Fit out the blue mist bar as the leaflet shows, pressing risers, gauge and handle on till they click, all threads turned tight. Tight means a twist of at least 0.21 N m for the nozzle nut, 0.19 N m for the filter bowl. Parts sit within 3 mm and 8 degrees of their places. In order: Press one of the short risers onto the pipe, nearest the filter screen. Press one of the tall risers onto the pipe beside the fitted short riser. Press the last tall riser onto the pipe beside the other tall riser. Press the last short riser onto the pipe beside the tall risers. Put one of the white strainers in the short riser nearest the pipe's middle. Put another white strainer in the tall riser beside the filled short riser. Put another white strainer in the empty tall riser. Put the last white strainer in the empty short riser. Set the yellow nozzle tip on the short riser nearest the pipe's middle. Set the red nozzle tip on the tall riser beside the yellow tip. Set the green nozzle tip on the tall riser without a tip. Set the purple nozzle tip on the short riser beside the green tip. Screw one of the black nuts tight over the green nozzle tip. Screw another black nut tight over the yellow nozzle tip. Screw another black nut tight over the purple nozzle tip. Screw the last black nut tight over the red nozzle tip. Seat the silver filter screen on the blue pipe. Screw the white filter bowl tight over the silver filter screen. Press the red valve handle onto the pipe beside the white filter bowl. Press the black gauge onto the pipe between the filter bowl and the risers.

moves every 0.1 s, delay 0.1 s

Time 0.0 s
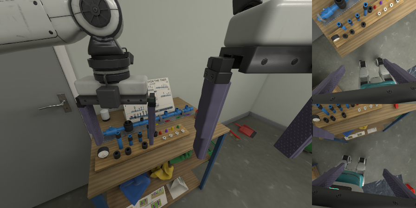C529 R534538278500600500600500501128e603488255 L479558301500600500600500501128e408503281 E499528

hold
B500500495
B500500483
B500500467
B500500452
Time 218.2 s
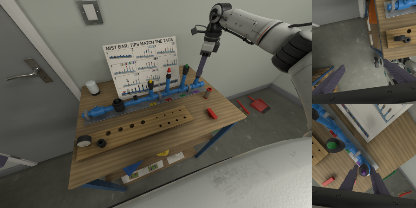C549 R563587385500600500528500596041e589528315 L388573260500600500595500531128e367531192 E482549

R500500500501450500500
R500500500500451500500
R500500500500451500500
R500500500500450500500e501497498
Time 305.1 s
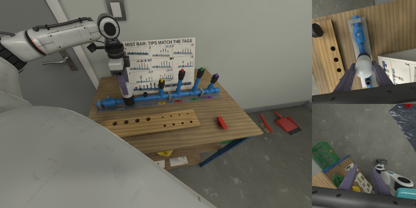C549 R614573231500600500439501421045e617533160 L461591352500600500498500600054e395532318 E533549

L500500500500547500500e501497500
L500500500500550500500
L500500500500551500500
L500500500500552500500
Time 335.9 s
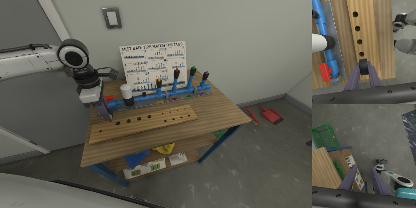C546 R606573273500600501473501404045e635534209 L452594327499600499526499403023e383529291 E511546

L536490533
L535490535
L532491536e537492524
L530491537e538492521
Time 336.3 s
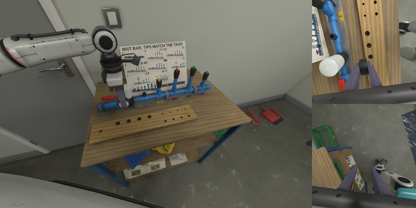C546 R606573273500600501473501404045e635534209 L465590340500600499526499403023e400526303 E511546

L528491540e539493518
L527492541
L524494543
L521498542
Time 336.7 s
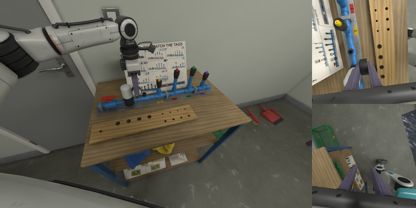C546 R606573273500600501473501404045e635534209 L477586358500600499526499403023e420524311 E511546

L515505532
L508510520
L502508510
L500503504
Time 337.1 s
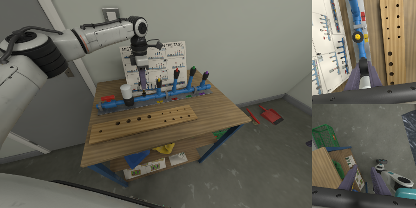C546 R606573273500600501473501404045e635534209 L482589368500600499526499403023e431526313 E511546

hold
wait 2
L499501500
L500502500
L500504500
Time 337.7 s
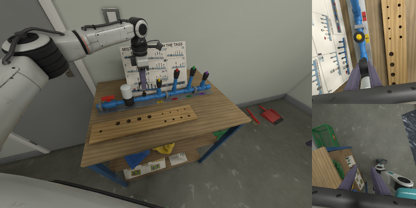C546 R606573273500600501473501404045e635534209 L482590368500600500526500403023e431527314 E511546

L500505500
L500506500
L500506500
L500506500
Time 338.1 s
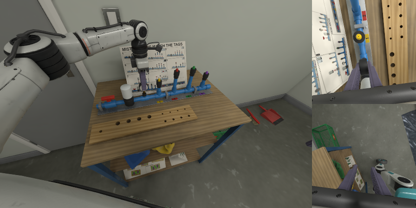C546 R606573273500600501473501404045e635534209 L482592368500600500526500403023e430528314 E511546

L500505500
L500505500
L500505500
L500505500
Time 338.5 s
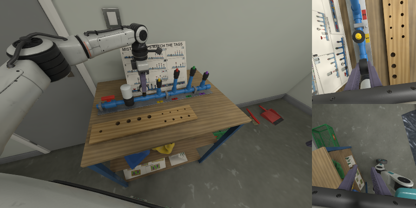C546 R606573273500600501473501404045e635534209 L482594368500600500526500403023e430529314 E511546

L500507500
L500509500
L500512500
L500514500
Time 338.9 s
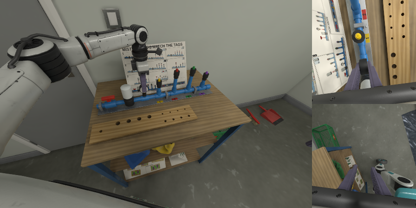C546 R606573273500600501473501404045e635534209 L482595369500600500526500403023e430530314 E511546

L500501501500500500500
hold
hold
hold
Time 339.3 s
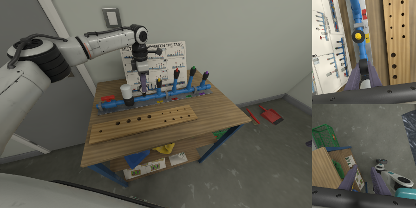C546 R606573273500600501473501404045e635534209 L482595368500600500526500403023e430530314 E511546

hold
hold
L500500501500500500500
L500499501
L500497501
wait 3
L500498501500500500522
L500499501
hold
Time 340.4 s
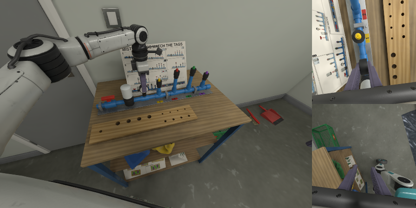C546 R606573273500600501473501404045e635534209 L482595368500600500526500403023e430530314 E511546

hold
L500500500
L500500499
hold
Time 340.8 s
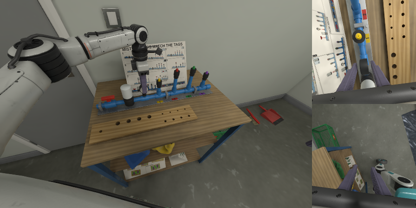C546 R606573273500600501473501404045e635534209 L482595368500600500526500403045e430530314 E511546

L500498500
L500492500
L500484500
L500479500
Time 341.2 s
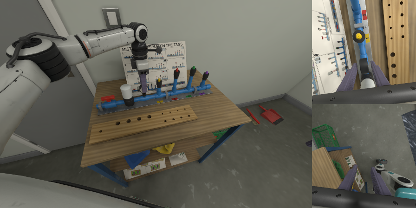C546 R606573273500600501473501404045e635534209 L482591368500600500526500403045e430528314 E511546

L500478499
L498478493
L496478485
L492479473e476487494
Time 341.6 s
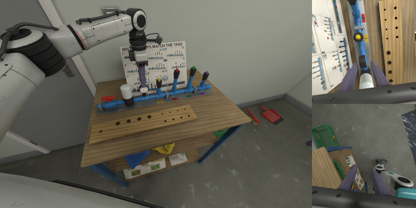C546 R606573273500600501473501404045e635534209 L481581365500600500526500403045e428524313 E511546

L490480463e467487490
L488483457e466491489
L487486455e468493488
L488489455
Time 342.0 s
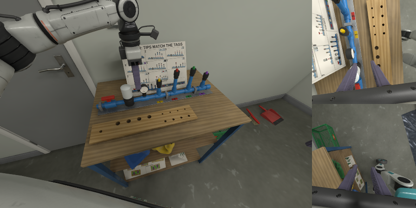C546 R606574273500600500473500404045e635534209 L476572344500600501526501403045e413519308 E511546

L489494457
L491502467
L495509480
L498508491
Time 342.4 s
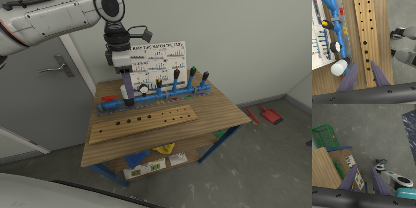C546 R606573273500600501473501404045e635534209 L473573333500600501526501403045e404520304 E511546

hold
hold
hold
hold
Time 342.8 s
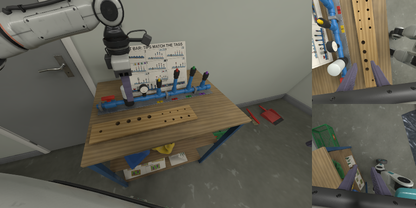C546 R606573273500600501473501404045e635534209 L472574332500600500526500403045e404520304 E511546

hold
hold
hold
hold
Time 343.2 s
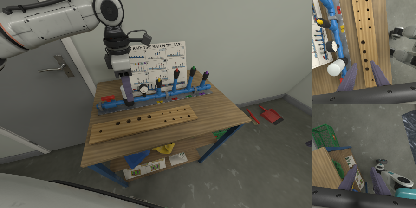C546 R606573273500600501473501404045e635534209 L472574332500600500526500403045e404520304 E511546

hold
hold
hold
hold
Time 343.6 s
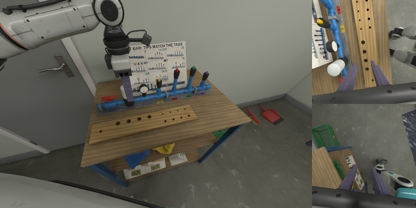C546 R606573273500600501473501404045e635534209 L472574332500600500526500403045e404520304 E511546

done
